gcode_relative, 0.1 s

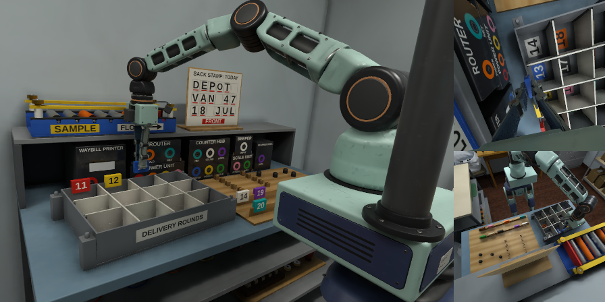R 649 171 910, -1 0 -100, -100 -7 1, 11. Base. Camera -196 522 1171, 75 -62 -23, -62 -78 9

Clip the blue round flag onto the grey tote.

G91 G1 X0.6 Y-0.3 Z-1.8 A0.0 B0.0 C0.0 S0.0
